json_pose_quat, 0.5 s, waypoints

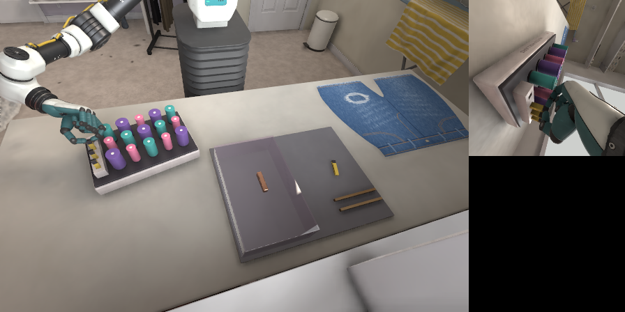R 575 -478 111, 85 18 -49, -22 97 -3, 2, tips 18 34 106, 19 57 108, 6 45 63, -10 43 56, -22 42 51. Base. Camera 1042 -223 621, -54 21 -82, 27 96 8
{"arm": {"position": [0.575, -0.478, 0.111], "rotation": [0.501, -0.104, 0.858, 0.045], "gripper": 0.002, "thumb": [0.018, 0.034, 0.106], "index": [0.019, 0.057, 0.108], "middle": [0.006, 0.045, 0.063], "ring": [-0.010, 0.043, 0.056], "little": [-0.022, 0.042, 0.051]}, "base": [0.000, 0.000, 0.000]}

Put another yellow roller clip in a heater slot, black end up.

{"arm": {"position": [0.573, -0.483, 0.132], "rotation": [0.457, -0.070, 0.886, 0.043], "gripper": 0.009, "thumb": [0.017, 0.030, 0.106], "index": [0.018, 0.064, 0.108], "middle": [0.006, 0.045, 0.066], "ring": [-0.010, 0.042, 0.058], "little": [-0.022, 0.041, 0.053]}}
